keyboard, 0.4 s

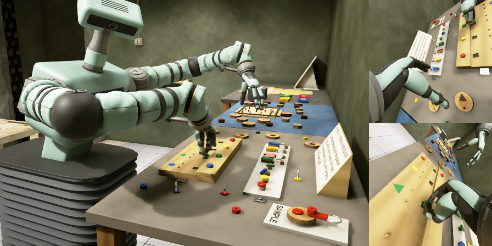R 65 289 845, 5 100 1, 53 -4 85, 0, tips 15 31 90, 16 44 92, 6 37 56. L 232 189 1088, -1 100 0, -40 0 92, 81, tips 13 10 103, 18 -89 104, 3 -90 105. Base. Camera 1118, 0 23 97, 100 -1 0

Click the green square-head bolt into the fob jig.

R> f5
